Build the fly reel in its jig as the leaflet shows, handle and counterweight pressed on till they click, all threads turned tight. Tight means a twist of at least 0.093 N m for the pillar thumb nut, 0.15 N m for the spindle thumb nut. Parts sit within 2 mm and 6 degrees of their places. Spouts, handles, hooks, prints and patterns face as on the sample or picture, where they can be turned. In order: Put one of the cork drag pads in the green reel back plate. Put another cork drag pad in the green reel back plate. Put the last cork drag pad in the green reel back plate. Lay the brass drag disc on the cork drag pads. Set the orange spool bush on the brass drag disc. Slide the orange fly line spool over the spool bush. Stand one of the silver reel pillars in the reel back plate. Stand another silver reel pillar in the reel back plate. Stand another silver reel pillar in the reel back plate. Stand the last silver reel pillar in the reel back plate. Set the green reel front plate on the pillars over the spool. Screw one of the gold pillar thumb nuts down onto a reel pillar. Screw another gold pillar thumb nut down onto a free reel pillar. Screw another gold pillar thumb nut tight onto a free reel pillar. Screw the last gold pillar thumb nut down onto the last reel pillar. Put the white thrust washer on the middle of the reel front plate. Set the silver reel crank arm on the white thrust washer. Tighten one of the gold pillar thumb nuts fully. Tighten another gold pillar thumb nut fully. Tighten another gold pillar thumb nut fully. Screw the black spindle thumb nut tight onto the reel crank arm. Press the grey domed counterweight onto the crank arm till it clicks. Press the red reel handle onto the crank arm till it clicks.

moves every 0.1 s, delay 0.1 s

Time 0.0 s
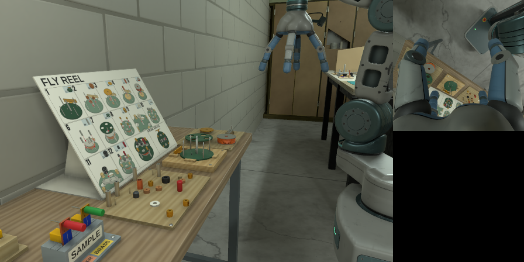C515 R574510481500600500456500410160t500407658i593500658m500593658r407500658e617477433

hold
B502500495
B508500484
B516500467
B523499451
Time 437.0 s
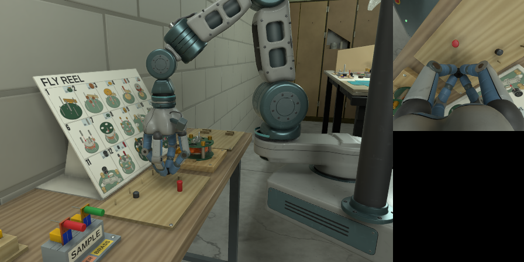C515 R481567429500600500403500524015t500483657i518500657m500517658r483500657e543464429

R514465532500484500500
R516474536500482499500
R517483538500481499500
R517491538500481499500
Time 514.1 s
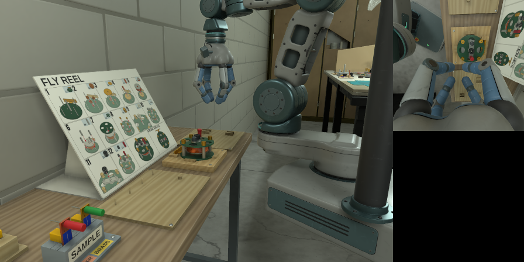C515 R514532474500600500459500591030t500475657i525500657m500525657r476500657e571466430

done
